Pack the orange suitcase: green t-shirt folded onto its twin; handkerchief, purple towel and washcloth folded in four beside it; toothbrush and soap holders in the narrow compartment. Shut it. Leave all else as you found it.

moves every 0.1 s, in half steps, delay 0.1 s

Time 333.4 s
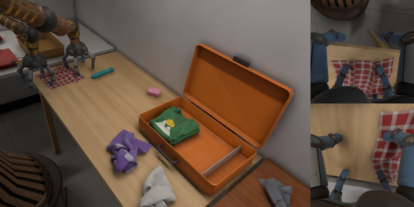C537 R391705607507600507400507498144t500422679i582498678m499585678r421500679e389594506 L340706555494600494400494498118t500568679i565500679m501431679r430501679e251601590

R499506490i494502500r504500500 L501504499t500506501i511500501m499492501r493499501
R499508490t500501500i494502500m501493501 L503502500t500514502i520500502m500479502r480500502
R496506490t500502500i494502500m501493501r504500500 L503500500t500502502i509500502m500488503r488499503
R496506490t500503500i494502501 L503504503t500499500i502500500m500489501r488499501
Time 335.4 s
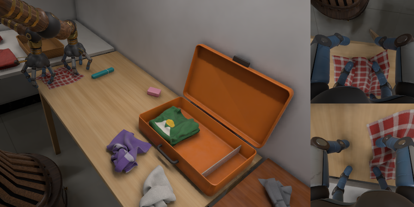C537 R388706604506600507400506498101t500442679i560498678m499563678r442500679e393598502 L343706558494600493400493498089t500556679i556500679m500448677r448501677e254602590

R500506494m501495500 Lm499489503
Rt500502500m501498500r504500499 Lm499489502r490499502
R500506494501500499500t500506499i493502499m501494499r509500498 Lm499489502r489499502
Rt500508499i489502499m501491499r512500498 Lr489498502
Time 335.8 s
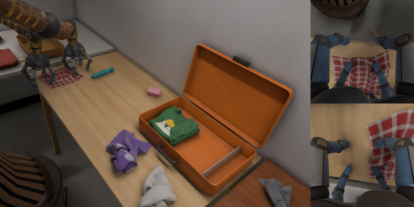C537 R388706604506600506400506498096t500444679i558498678m499559678r444500679e393598502 L343706558494600493400494498094t500557679i557500679m501444678r445501678e253602590

R500506497t500498500i500502501m501499501r497500501
Rm501502502 Lm499491502r490498502
Ri507501502m501504502
Ri507501501m500505502
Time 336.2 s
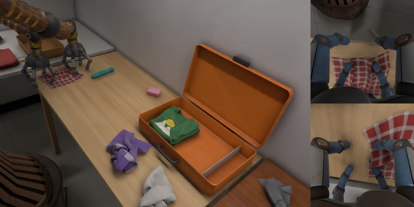C537 R388706604506600507400506498090t500444678i553500678m501554678r445500679e393598502 L343706558494600493400494498096t500557679i557500679m500442679r443500679e253601590

Ri507501502 L500506500t500501500i501500500m499491502r490498502
Ri508500502m499506502 L500494500
L500486500t500502500i503500500m498491501r490498501
Ri508500502m499506502 L504482504i502500500m499499500r498500500
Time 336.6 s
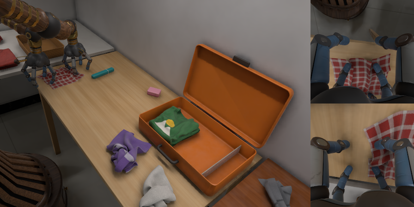C537 R388706604506600506400506498092t500443678i555500678m501555678r443500679e393598502 L343705558494600493400494498104t500558679i558500679m500434680r434499680e253601591

Rm499506502 L508482508t500506500i506500500m500501499r501501499
Rm499506502 L514490511t500508500i508500500m501499499r500502499
Rm499506502 L516498513m501499499
Rm499506501 L516500513
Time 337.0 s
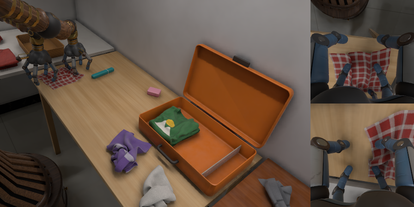C537 R388706604506600506400506498093t500443678i557500679m500556679r443500679e393598502 L346702561493599492400493498112t500565679i564500679m499433680r433500680e255600592

Ri506500501m499507501 L511500508501500499500
L504502504
L501506501
L501514499
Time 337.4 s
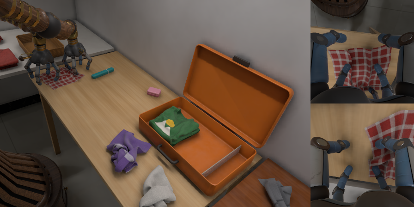C537 R388706604506600506400506498095t500443678i558500679m500558679r443500679e393598502 L348703563493600493400493498114t500567679i567500679m500433679r433500679e257600593

L500518497
Ri505500501 L499514499
L499510499
Rm500505501 Lr500499500
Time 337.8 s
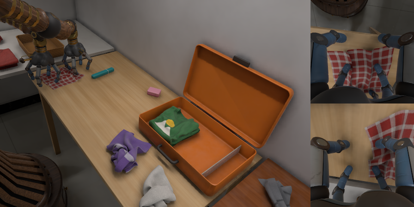C537 R388706604506600506400506498095t500443678i558500679m499558679r443500679e393598502 L348706563494600493400494498114t500567679i567500679m500433679r433501679e257602592

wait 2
Rt500498501m501506501r498500500 Lm499499500r499498500
R500506494
Rt500499500i505500501r499500500 L499504499
Lm499499501r499498501
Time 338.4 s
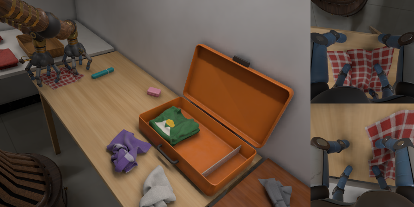C537 R388706604506600506400506498098t500441679i559500679m500559679r442500679e393598502 L348706563495600494400495498114t500567679i567500679m501433678r433501678e257602592

R500508494
hold
R497506489m500504501 L494504494r499498501
R490508479501502499500 L486504486499502504500m498498501
R484508470501504499500 L477504477499504504500
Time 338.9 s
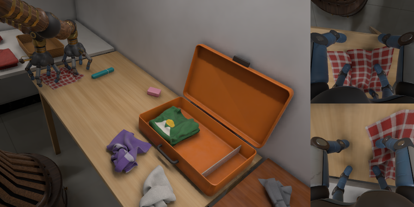C537 R388706604506600506400506498098t500442679i559500679m499559679r442500679e393598502 L347706563495600494400494498115t500567679i567500679m500432679r433500679e256602592

R482510465501504499500m502503501 L475504475499504501500m500500501
R483510463501504499500 L475502475497504503500
R484510465501504499500i504502501m503503501 L477502475497504503500m502502500r501501500
R486510466499504499500 L482504476499504504500
